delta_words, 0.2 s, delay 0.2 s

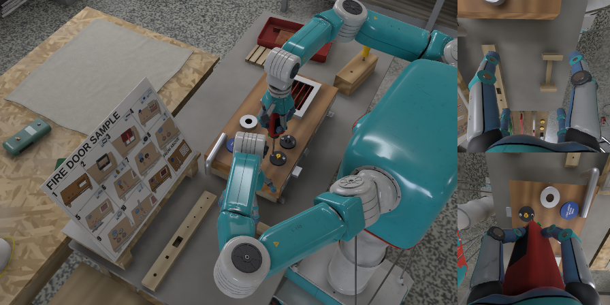R 123 957 814, -1 100 -1, -33 0 95, 35, tips 0 -26 122, 23 0 122, 0 22 122, -25 0 122. L 43 1026 617, 1 100 0, 96 0 28, 126, tips 0 73 123, 72 0 123, 0 -73 123, -73 0 123. Base. Camera 1229, -1 80 60, 100 1 0

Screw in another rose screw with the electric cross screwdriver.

R down 10 tipaway 0 close 14t500531481i457500466m500458466r542505468 L left 1 tipaway 0t500500500i500500500m500499500r501500500 B500500500
